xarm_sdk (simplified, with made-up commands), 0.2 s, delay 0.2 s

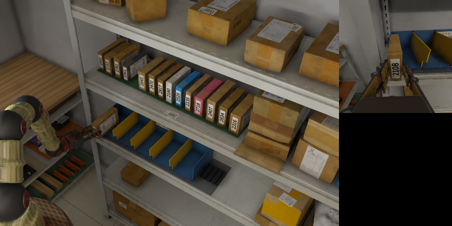R 705 355 73, 94 1 -35, 1 -100 0, 35. Base. Camera -233 -797 1483, 61 43 -67, 58 -81 0
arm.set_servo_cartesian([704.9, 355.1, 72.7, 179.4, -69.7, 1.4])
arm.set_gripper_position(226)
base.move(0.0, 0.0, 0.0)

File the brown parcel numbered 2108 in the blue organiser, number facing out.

arm.set_servo_cartesian([720.5, 356.3, 69.7, 179.3, -69.7, 1.4])
arm.set_gripper_position(324)
base.move(-0.1, 0.0, 0.0)
